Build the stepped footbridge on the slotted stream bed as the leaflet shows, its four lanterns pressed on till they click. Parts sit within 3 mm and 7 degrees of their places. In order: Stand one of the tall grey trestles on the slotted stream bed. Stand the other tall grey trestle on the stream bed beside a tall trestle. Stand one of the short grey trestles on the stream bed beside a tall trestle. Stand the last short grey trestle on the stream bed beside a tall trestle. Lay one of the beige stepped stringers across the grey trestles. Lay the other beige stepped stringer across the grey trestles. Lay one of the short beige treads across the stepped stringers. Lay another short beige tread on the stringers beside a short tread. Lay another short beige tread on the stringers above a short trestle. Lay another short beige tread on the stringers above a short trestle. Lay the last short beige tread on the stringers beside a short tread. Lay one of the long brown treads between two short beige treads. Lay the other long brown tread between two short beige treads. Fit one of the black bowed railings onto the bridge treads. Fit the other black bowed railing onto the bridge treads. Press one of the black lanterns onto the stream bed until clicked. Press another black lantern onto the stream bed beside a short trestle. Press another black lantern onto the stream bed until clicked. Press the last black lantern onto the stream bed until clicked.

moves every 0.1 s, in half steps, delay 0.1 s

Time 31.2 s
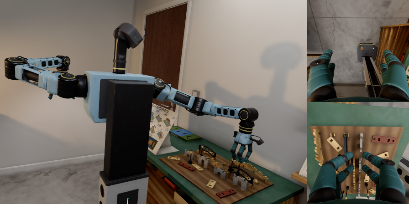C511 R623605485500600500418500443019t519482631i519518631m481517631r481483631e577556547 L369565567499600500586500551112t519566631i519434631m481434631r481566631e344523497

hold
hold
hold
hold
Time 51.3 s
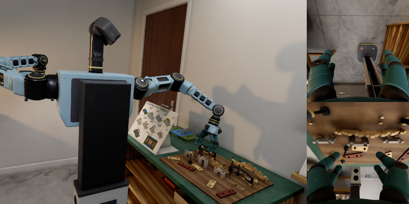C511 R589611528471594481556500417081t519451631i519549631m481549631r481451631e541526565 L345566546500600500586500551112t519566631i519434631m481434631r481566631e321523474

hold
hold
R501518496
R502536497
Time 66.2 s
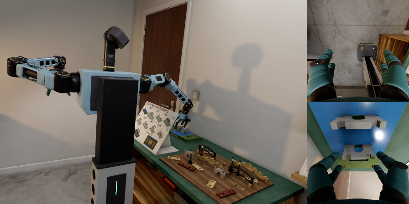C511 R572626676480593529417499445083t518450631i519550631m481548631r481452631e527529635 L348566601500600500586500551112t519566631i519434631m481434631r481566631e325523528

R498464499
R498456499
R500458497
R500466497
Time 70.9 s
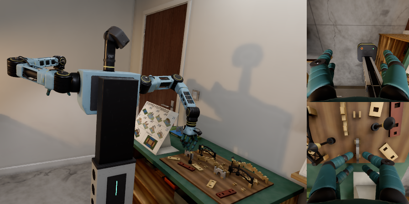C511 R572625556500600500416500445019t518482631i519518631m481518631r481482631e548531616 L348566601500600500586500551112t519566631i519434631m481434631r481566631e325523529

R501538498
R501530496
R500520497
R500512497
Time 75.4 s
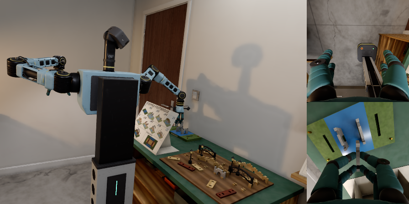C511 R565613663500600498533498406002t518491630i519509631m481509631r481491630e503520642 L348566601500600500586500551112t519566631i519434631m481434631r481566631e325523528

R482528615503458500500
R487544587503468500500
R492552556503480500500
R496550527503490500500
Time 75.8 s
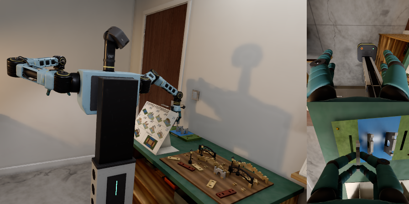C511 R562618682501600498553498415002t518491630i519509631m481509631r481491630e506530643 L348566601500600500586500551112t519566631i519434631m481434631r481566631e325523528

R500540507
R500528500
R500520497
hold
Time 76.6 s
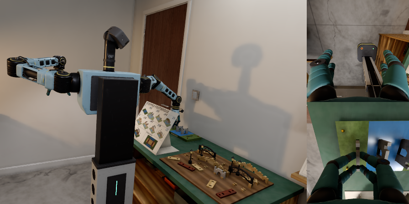C511 R562627684501600499555499417002t518491631i519509631m481509631r481491630e508535643 L348566601500600500586500551112t519566631i519434631m481434631r481566631e325523528

hold
hold
R500496497
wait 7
R498500496
R498504496500500497500
R498510496
R500512497
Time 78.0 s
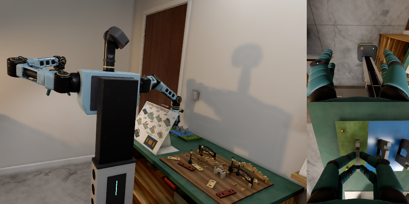C511 R562627684502600499555498417002t518491631i519509631m481509631r481491630e508536643 L348566601500600500586500551112t519566631i519434631m481434631r481566631e325523528

R500512497
R500512497
R500512497
R500514497
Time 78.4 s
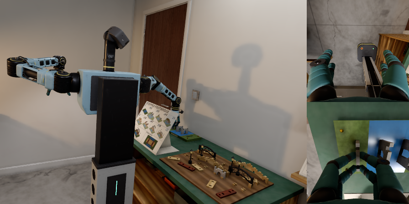C511 R562629684502600499555498417002t518491631i519509631m481509631r481491630e508537643 L348566601500600500586500551112t519566631i519434631m481434631r481566631e325523528

R500512497
R500508497
R500504497
hold
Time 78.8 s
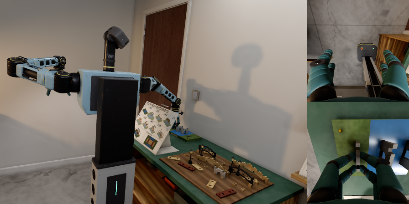C511 R562631684502600499555498417002t518491631i519509631m481509631r481491630e509539643 L348566601500600500586500551112t519566631i519434631m481434631r481566631e325523528

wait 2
Rt500511495i500482491m500482491r500516492
Rt500504499i500494498m500494498r500506498
Rt500499500i500501500m500501500r500499500
Rt500497500i500503500m500503500r500497500
Rt500495500i500505500m500505500r500495500
Rt500492500i500508500m500507500r500492500
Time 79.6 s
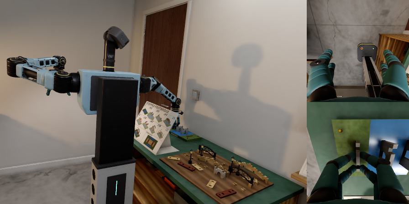C511 R562632684502600499555498417007t518488631i519512631m481512631r481488631e509539643 L348566601500600500586500551112t519566631i519434631m481434631r481566631e325523528

Rt500494500i500506500r500494500
Rt500497500
R499494494r500499500
R498482496
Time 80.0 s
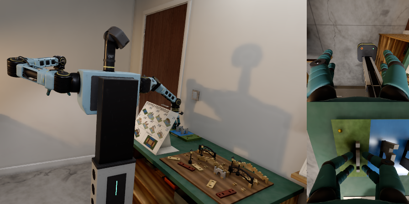C511 R562632684502600499555498417020t518482631i519518631m481518631r481482631e509539643 L348566601500600500586500551112t519566631i519434631m481434631r481566631e325523528

R500468497
R500456497
R500454497
R500460497
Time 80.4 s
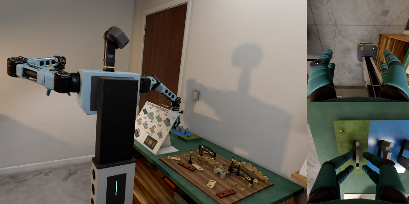C511 R562627684502600499555498417020t518482631i519518631m481518631r481482631e507535643 L348566601500600500586500551112t519566631i519434631m481434631r481566631e325523528

R500472497
R500484497
R500492497
hold
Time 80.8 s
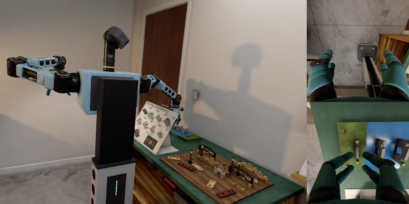C511 R562623684502600499555498417020t518482631i519518631m481518631r481482631e507532643 L348566601500600500586500551112t519566631i519434631m481434631r481566631e325523528

hold
R500482483t500494500i500506500m500506500r500494500
R500468466t500482500i500518500m500518500r500482500
R500458434t500471500i500529500m500529500r500471500
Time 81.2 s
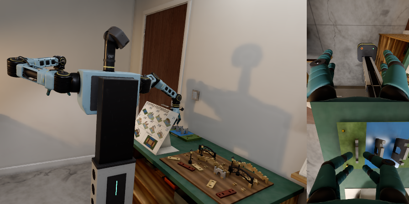C511 R562621682502600499555498417032t518475631i519524632m481524631r481476631e506530643 L349566601500600500586500551112t519566631i519434631m481434631r481566631e325523528

R501456405t500476500i500525500m500525500r500475500
R503458382500500503500i500516499
R503460372
R504462367e490434483
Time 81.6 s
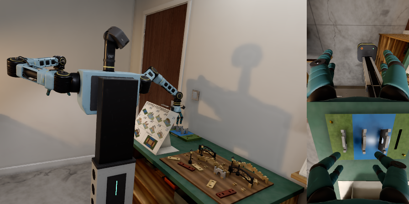C511 R563614666502600500555499417079t518452631i519548631m481548632r481453631e503518641 L348566601500600500586500551112t519566631i519434631m481434631r481566631e325523528

R502462366498500503500r500498500e491440481
R504462367i500501500
R502462369498500503500
R503466375
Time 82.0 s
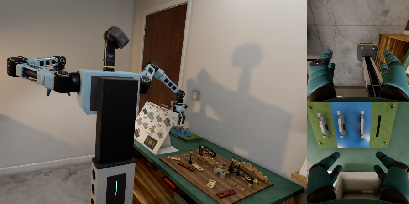C511 R563608645500600500555500417081t518452631i519549631m481548632r481451631e502508638 L348566601500600500586500551112t519566631i519434631m481434631r481566631e325523528

R503474382
R502492401499502502500
R501508422
R502518452499500502500
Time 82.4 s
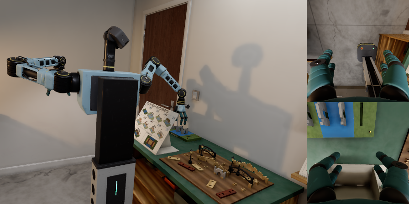C511 R563606629500600500555500416081t518452631i519549631m481548631r481451631e505502635 L348566600500600500586500551112t519566631i519434631m481434631r481566631e325523528

R501520474
R501514488
R501508496
hold
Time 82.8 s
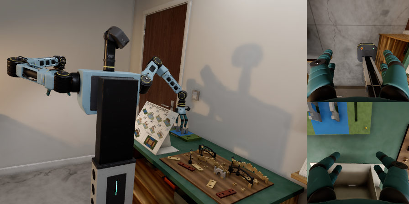C511 R564609626499600499555500417081t518452631i519549631m481548631r481451631e508503634 L348566601500600500586500551112t519566631i519434631m481434631r481566631e325523529

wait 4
R500500497
hold
hold
R500500497 B498500500
B493502500
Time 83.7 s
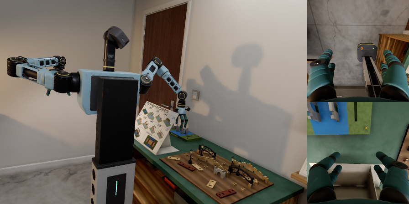C511 R564609626499600499555500417081t518452631i519549631m481548631r481451631e508503634 L348566601500600500586500551112t519566631i519434631m481434631r481566631e325523528

B485504500
B476506500
B468507500
B460509500
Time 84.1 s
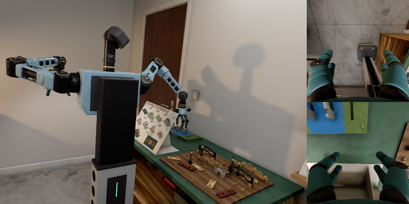C511 R566609620499600499555500417081t518452631i519549631m481548631r481451631e511503625 L350566594500600500586500551112t519566631i519434631m481434631r481566631e327523519

B453511500
B447513500
B442514500
B437515500
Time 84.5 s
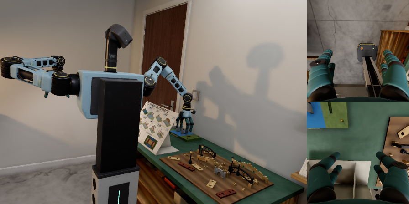C511 R572609600499600499555500417081t518452631i519549631m481548631r481451631e518503605 L357566574500600500586500551112t519566631i519434631m481434631r481566631e334523499

B433516501
B430516501
B428517500
B427517500
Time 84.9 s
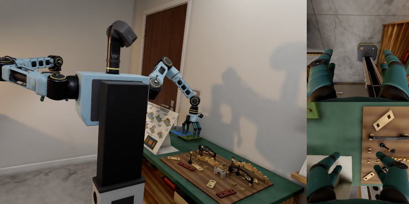C511 R580609573499600499555500417081t518452631i519549631m481548631r481451631e526503577 L365566547500600500586500551112t519566631i519434631m481434631r481566631e343523471

B427518500
B428517500
B430517500
B433516500
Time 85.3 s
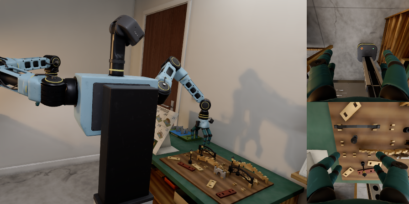C511 R590609543499600499555500417081t518452631i519549631m481548631r481451631e535503548 L374566517500600500586500551112t519566631i519434631m481434631r481566631e352523442

B436515500
B441513500
B447512501
B454511501
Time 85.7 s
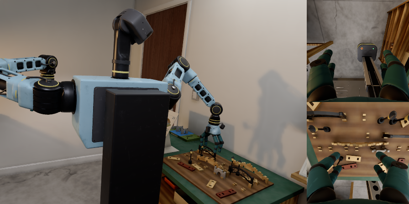C511 R598609515499600500555500417081t518452631i519549631m481548631r481451631e543503524 L383566489500600500586500551112t519566631i519434631m481434631r481566631e360523418

B461510500
B468508500
B476506500
B484504500
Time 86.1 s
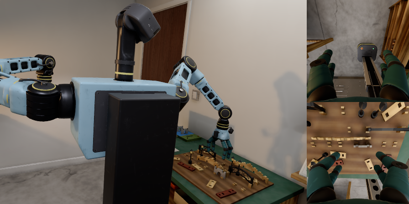C511 R602609503499600500556500417081t518452631i519549631m481548631r481451631e547503510 L387566477500600500586500552112t519566631i519434631m481434631r481566631e364523404

B492502500
hold
hold
hold
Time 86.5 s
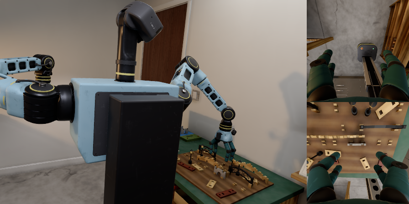C511 R603609500499600499556500417081t518452631i519549631m481548631r481451631e547503508 L388566474500600500586500552112t519566631i519434631m481434631r481566631e365523402

hold
hold
hold
hold
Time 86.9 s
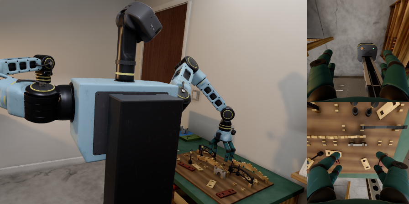C511 R603609500499600499556500417081t518452631i519549631m481548631r481451631e548503508 L388566474500600500586500552112t519566631i519434631m481434631r481566631e365523402

hold
R498522499
R498548499
R500580500
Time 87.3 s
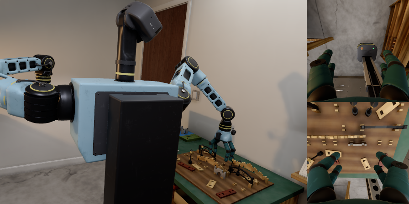C511 R603611500499600499556500417081t518452631i519549631m481548631r481451631e549504509 L388566474500600500586500552112t519566631i519434631m481434631r481566631e365523402

R500596500500502500500
R500594500
R498580499
R498554499
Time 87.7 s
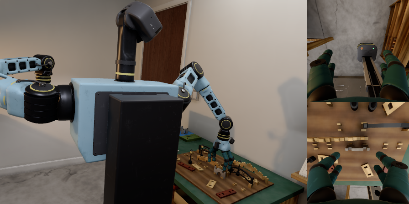C511 R603626501499600499555500416081t518452631i519549631m481548631r481451631e558512509 L388566474500600500586500552112t519566631i519434631m481434631r481566631e365523402

R500534497
R500518497
hold
hold
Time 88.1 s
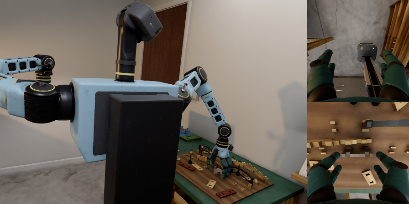C511 R603632501499600499555500416081t518452631i519549631m481548631r481451631e561514509 L388566474500600500586500552112t519566631i519434631m481434631r481566631e365523402

hold
hold
Rt500511500i500488500m500489500r500511500
hold
Rt500510500i500489500m500490500r500511500
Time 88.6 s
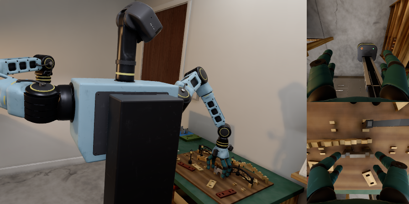C511 R603632501499600499555500416067t518459631i519542631m481540632r481459631e561514509 L388566474500600500586500552112t519566631i519434631m481434631r481566631e365523402

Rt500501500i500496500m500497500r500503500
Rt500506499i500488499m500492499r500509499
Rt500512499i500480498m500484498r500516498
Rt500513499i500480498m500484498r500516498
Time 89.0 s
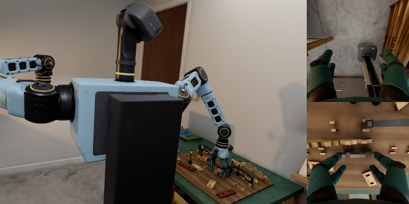C511 R603632501499600499555500416065t518460631i519541631m481532631r481468631e561514509 L388566474500600500586500552112t519566631i519434631m481434631r481566631e365523402

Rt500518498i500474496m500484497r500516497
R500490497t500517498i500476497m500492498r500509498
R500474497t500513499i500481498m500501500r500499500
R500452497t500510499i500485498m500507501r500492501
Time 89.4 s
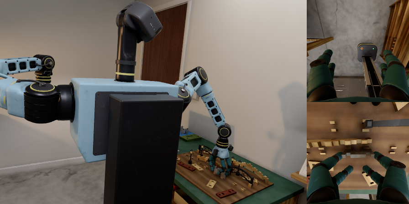C511 R603631501499600499555500416064t518461631i519541631m481520629r481481629e560513509 L388566474500600500586500552112t519566631i519434631m481434631r481566631e365523402

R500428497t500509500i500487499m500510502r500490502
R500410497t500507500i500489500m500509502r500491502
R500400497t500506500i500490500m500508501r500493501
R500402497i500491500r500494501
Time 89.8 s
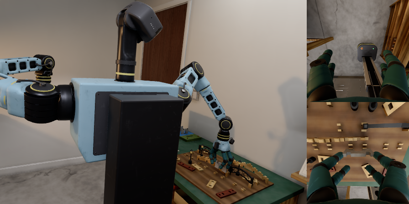C511 R603618501499600499555500416065t518460631i519542631m481530631r481470631e553506509 L388566474500600500586500552112t519566631i519434631m481434631r481566631e365523402

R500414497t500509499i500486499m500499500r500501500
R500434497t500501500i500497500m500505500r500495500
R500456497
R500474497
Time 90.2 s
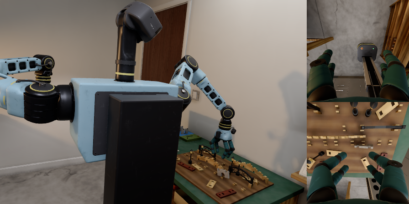C511 R603606501499600499555500416052t518465631i519534631m481534631r481466631e546501508 L388566474500600500586500552112t519566631i519434631m481434631r481566631e365523402

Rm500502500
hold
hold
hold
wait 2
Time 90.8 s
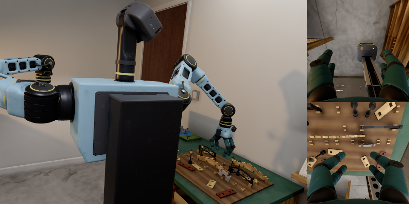C511 R603605501499600499555500416055t518464631i519536631m481536631r481464631e545501508 L388566474500600500586500552112t519566631i519434631m481434631r481566631e365523402

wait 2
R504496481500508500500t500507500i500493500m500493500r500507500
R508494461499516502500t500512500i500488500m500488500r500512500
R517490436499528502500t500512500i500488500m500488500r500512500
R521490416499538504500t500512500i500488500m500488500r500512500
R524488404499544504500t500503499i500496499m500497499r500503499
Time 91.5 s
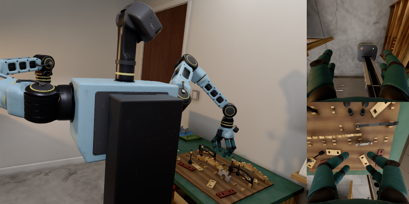C511 R604604495498600499547500412033t518476631i519525631m481525631r481475631e548501507 L388566474500600500586500552112t519566631i519434631m481434631r481566631e365523402

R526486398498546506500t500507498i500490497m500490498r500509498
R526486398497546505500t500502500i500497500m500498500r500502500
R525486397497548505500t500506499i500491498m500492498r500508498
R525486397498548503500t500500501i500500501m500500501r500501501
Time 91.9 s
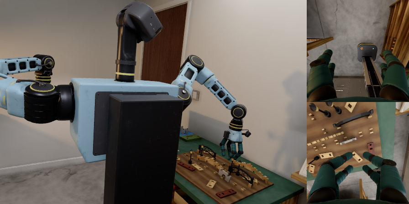C511 R609602479495600499522500403019t518482630i519518630m481518630r481481630e557502505 L388566474500600500586500552112t519566631i519434631m481434631r481566631e365523402

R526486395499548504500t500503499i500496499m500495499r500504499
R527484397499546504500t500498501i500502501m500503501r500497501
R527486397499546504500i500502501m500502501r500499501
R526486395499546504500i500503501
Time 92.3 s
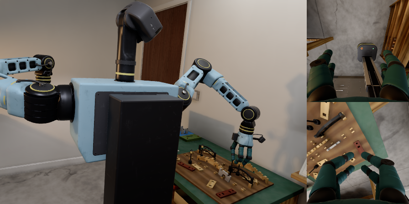C511 R613599462492600501496500400016t518483631i519516630m481516630r481483630e567506501 L388566474500600500586500552112t519566631i519434631m481434631r481566631e365523402

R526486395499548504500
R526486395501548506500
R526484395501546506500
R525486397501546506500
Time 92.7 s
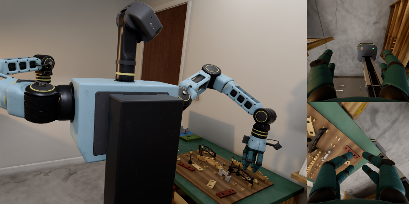C511 R617597446489599504469500405019t518482631i519518631m481518631r481482631e579513496 L388566474500600500586500552112t519566631i519434631m481434631r481566631e365523402

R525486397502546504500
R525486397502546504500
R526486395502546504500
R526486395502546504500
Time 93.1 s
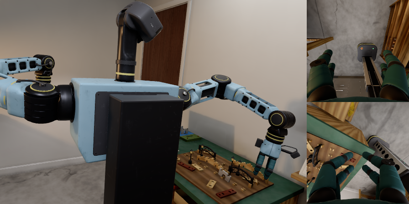C511 R621595430488599508446500416020t518482631i519518631m481518631r481482631e589526487 L388566474500600500586500552112t519566631i519434631m481434631r481566631e365523402

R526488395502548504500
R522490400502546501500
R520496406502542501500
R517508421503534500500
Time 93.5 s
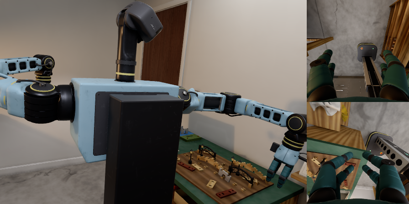C511 R625593414488599512426499433020t518482631i519518631m481518631r481482631e597543472 L388566474500600500586500552112t519566631i519434631m481434631r481566631e365523402

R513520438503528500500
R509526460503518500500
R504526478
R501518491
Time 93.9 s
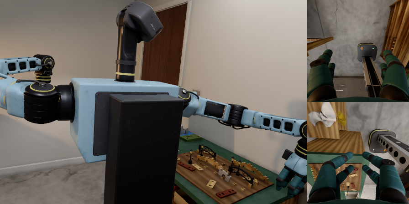C511 R628596404489598515417499445020t518482631i519518631m481518631r481482631e598549462 L388566474500600500586500552112t519566631i519434631m481434631r481566631e365523402

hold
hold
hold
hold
